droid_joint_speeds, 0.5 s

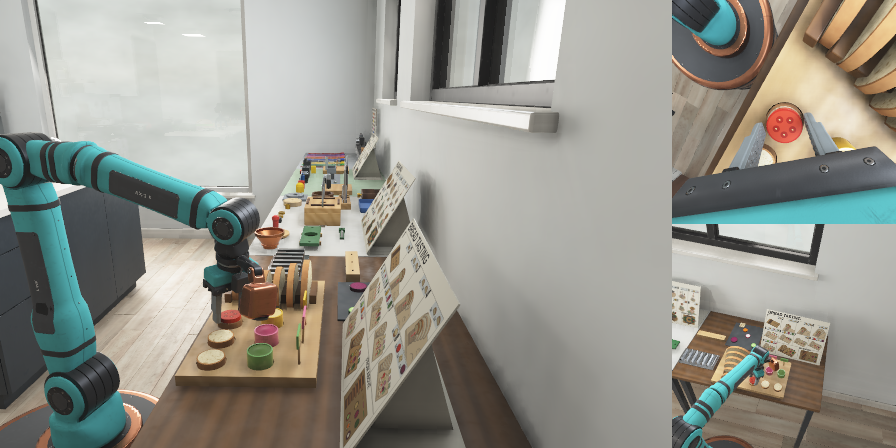R joints 38 -11 116 5 83 28, 423 -254 50, -7 16 -98, 92 40 0, 55. Base. Camera 318 -1196 520, 34 90 -27, 94 -35 1

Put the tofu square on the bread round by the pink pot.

[-0.06, 0.00, -0.25, 0.01, 0.22, 0.16, 0.50, 0.000, 0.000, 0.000]
